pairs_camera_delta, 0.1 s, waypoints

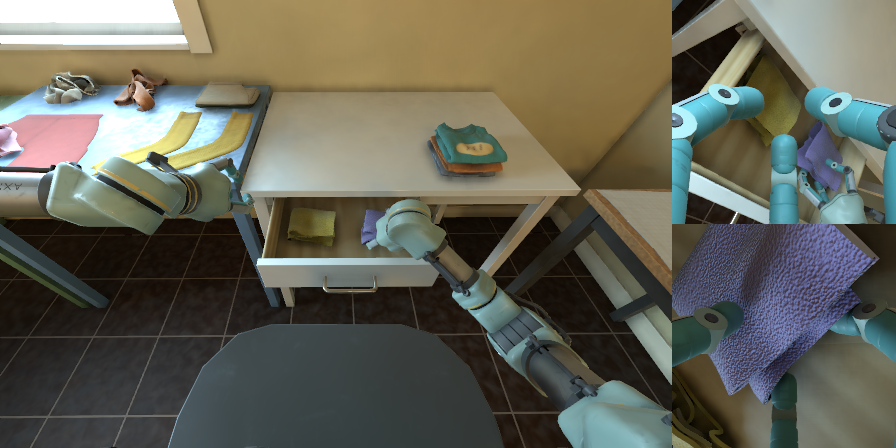R 141 33 749, 0 14 99, -1 99 -14, 56, tips 0 -36 147, 31 18 146, -31 18 147. L -201 -67 542, 15 -15 98, 11 -98 -17, 30, tips 0 23 147, 19 -11 147, -19 -11 147. Base. Head 0 49. Camera 1295, 0 -66 -75

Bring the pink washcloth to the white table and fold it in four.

R: position x=+0 y=+5 z=-6 rotation rx=-2.8 ry=+0.0 rz=+0.0 grip=+1 thumb thumb_x=+0 thumb_y=+0 thumb_z=+0 index index_x=+1 index_y=+0 index_z=+0 middle middle_x=+0 middle_y=+0 middle_z=+0 | L: position x=+0 y=+0 z=+0 grip=+1 thumb thumb_x=+0 thumb_y=+0 thumb_z=+0 index index_x=+0 index_y=+0 index_z=+0 middle middle_x=+0 middle_y=+0 middle_z=+0 | base forward=+1 left=+0 turn_left=+0.0 | head pan=-0.2 tilt=+0.0
